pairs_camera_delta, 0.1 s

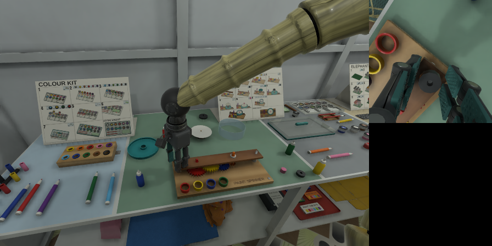R -24 135 582, 0 84 54, -55 -45 70, 39. Base. Camera 1305, 0 -84 -54

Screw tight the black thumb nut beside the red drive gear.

position x=+1 y=+0 z=+1 rotation rx=-0.2 ry=-22.9 rz=-14.7 | base forward=+0 left=+0 turn_left=+0.0
